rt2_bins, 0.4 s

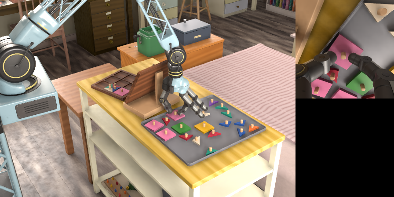R 681 -48 37, 1 0 -100, 70 -72 1, 22, tips 0 -28 176, 30 126 156, 0 17 178, -30 126 156. Base. Camera -34 -1352 983, 35 79 -51, 90 -43 -4

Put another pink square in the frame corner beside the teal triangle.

0 128 128 128 128 128 128 219 128 134 128 128 128 128 128 130 128 128 128 128 128 128 128
